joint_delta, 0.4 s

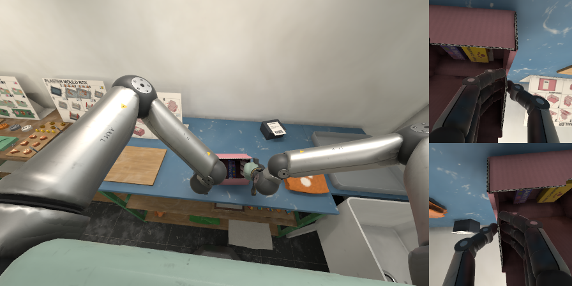R joints 88 35 -122 125 -44 -64 66, 524 -117 940, 71 9 -69, -11 99 1, 2, tips 0 -12 145, 23 7 146, 0 8 146, -23 8 146. L joints 96 3 -132 119 -78 -54 130, 511 86 934, 72 6 -69, -8 100 0, 0, tips 0 15 144, 23 -1 145, 0 -1 146, -23 -2 144. Torso joints 816. Base. Head 6 49. Camera 133 7 1540, 65 7 -76, 10 -99 0

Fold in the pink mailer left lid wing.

R502484576593195506779523t500487500i500515500m500514500r500514500 L496501497495507498493500t500492497i500506497m500507497r500503499 T503 E501500
